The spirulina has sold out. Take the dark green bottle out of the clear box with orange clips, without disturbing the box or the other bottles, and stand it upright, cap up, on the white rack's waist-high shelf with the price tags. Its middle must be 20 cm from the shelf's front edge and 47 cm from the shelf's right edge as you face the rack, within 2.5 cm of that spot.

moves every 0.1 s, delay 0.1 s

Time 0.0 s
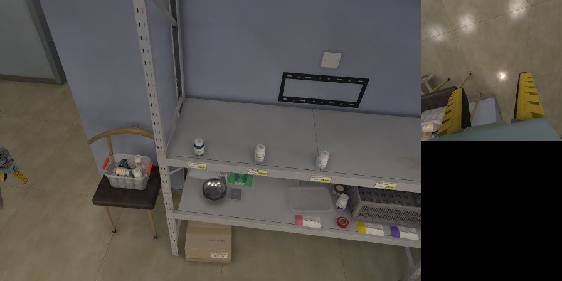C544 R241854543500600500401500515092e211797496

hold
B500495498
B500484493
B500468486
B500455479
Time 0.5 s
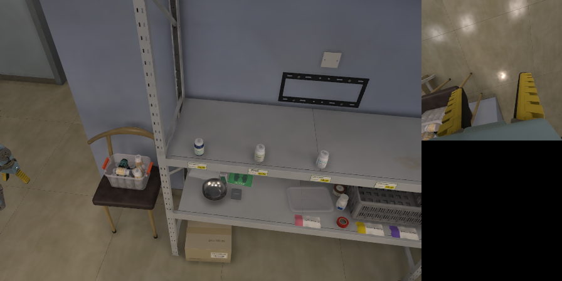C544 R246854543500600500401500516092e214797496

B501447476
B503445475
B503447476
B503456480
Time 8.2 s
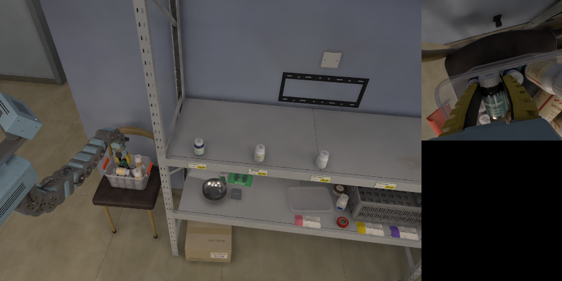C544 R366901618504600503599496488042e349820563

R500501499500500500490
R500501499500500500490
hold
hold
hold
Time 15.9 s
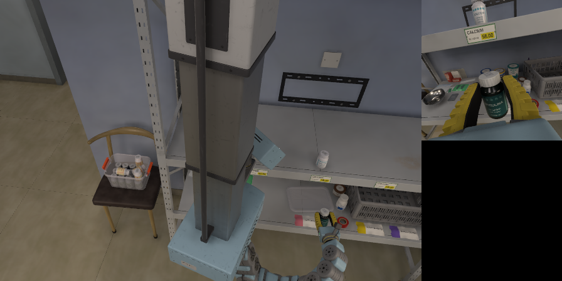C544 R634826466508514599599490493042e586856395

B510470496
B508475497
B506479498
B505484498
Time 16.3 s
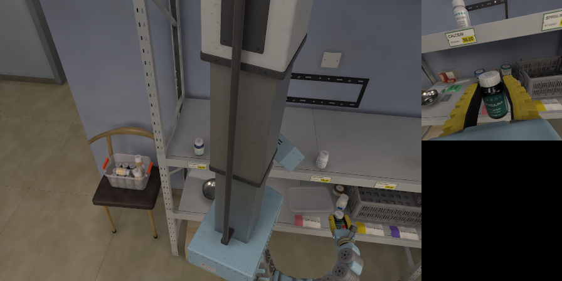C544 R648826463509514599599490492042e600856392

B504489498
B502494499
hold
hold
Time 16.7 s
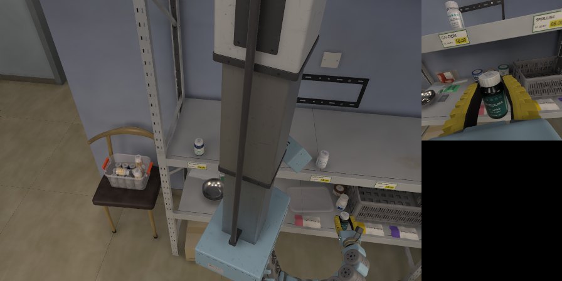C544 R653826462510514599599490492042e606856391

hold
hold
hold
R505492502501500499500
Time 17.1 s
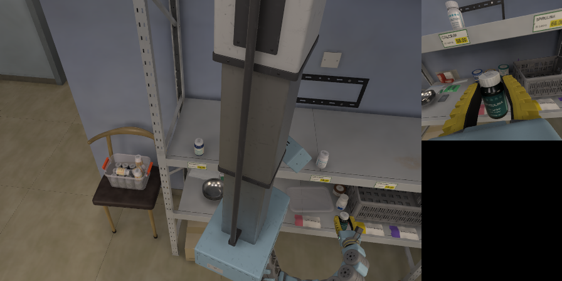C544 R653826462510514599599490492042e605856391

R511482506502500498500
R518471510502499497500
R523462512503499497500
R527455514504500497500
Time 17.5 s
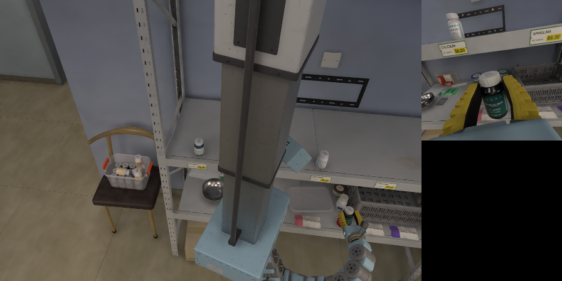C544 R658817465508511599599487493042e612852392

R527452516504500497500
R527451518504501497500
R528451518504501497500
R527453520503502498500
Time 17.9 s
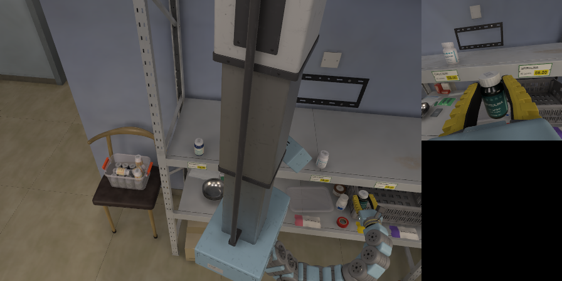C544 R670796472507506600598483494042e628838397

R527454523503502498500
R528459528504502500500
R529464534504503501500
R529472540503504502500
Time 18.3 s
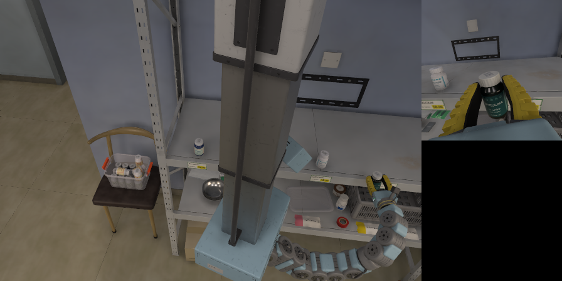C544 R683777484507502600598483494042e642822406

R527481545503505502500
R526489549502505503500
R525497552501506504500
R524503552501506504500
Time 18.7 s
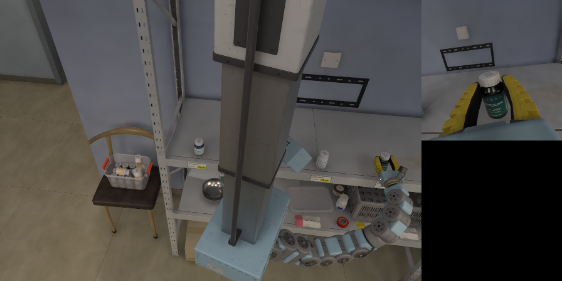C544 R695770504510499599599487490042e649811422

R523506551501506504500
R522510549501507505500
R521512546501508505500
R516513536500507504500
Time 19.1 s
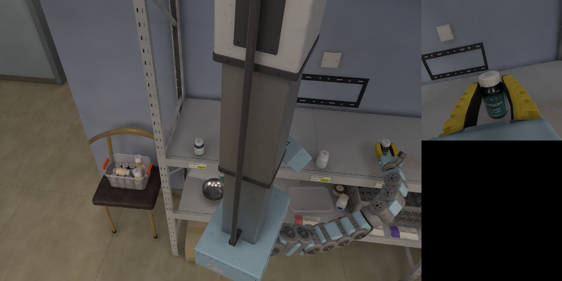C544 R705773527517498599598494483042e651807440

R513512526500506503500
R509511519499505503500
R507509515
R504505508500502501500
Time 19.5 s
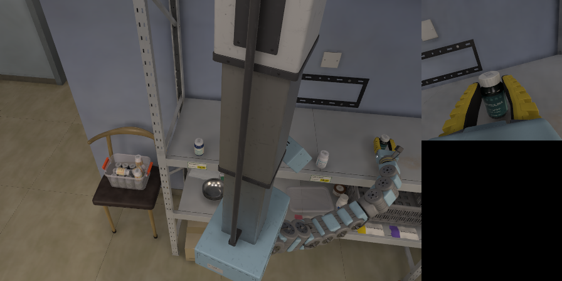C544 R709778538523500597597498477042e651806451

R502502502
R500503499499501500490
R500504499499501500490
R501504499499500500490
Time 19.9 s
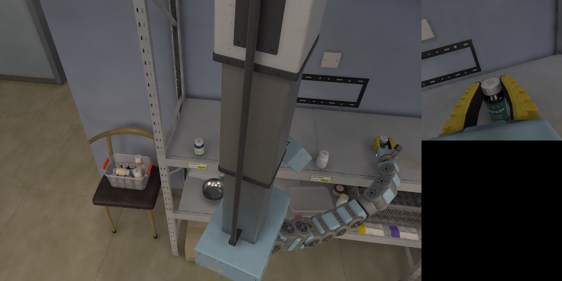C544 R710778540525500597597499475034e650806453

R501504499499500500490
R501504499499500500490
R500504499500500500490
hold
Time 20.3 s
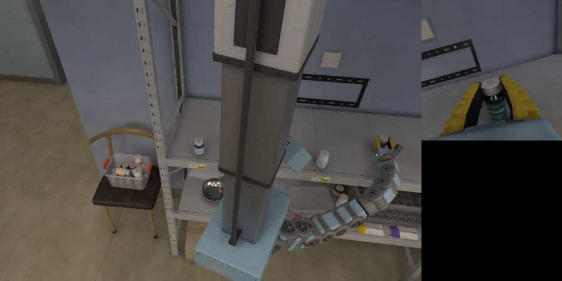C544 R710778540524500597597499476034e650806453

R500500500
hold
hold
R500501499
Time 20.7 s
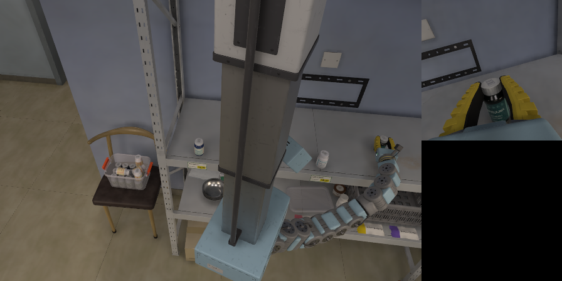C544 R710778540524500597597499476033e650806453

R500501499500500500539
hold
hold
R500500500
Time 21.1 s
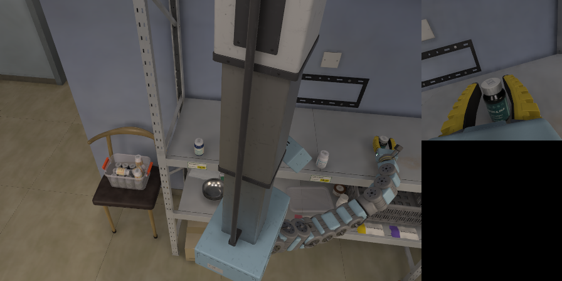C544 R710778539524500597597499476056e650806453

hold
hold
R500500500500500500513
R498501493
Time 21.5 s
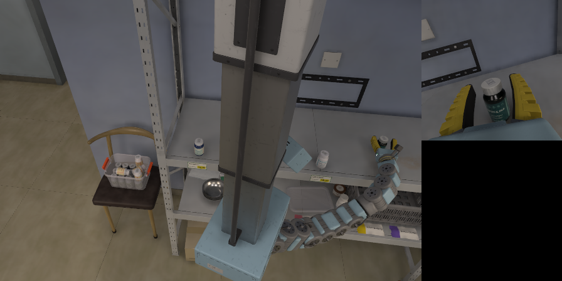C544 R710778539524500597597499476069e650806453

R496501484499500500518
R494498474
R493492466
R493488463
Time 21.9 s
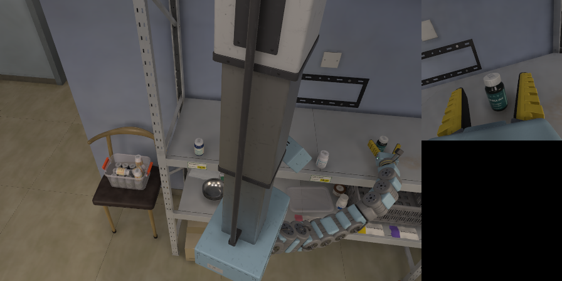C544 R708777531525501597597499475092e649809448

R492489464
R493489470501499500500
R496492479
R498494489
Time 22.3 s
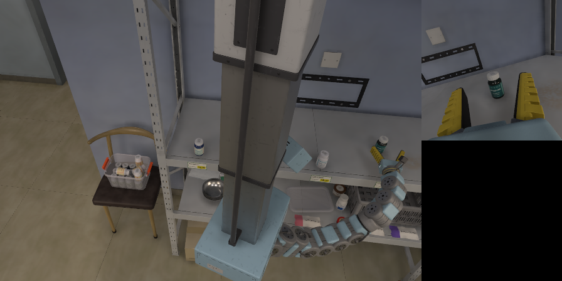C544 R704773517525500597597499475092e649811437

hold
hold
hold
R500499499
hold
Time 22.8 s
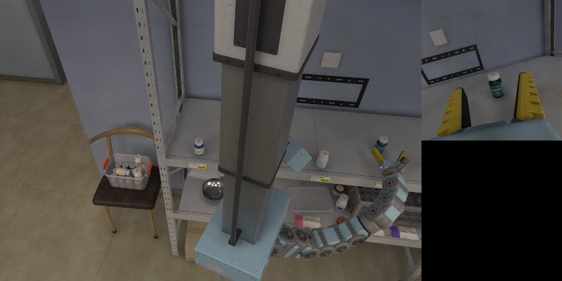C544 R704772515524500597597499476092e649810435

hold
hold
hold
hold
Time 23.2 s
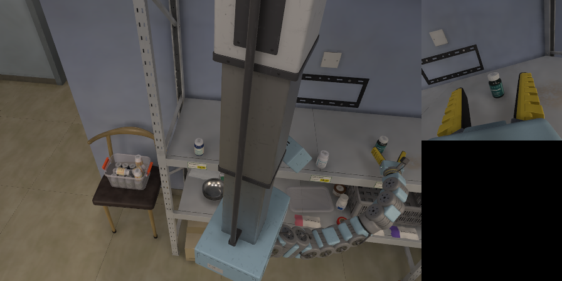C544 R704772515524500597597499476092e649810435

hold
hold
hold
hold
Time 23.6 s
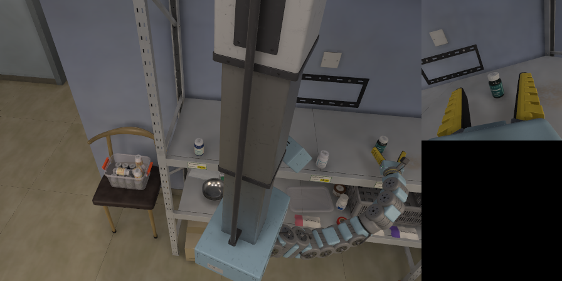C544 R704772515524500597597499476092e649810435

done
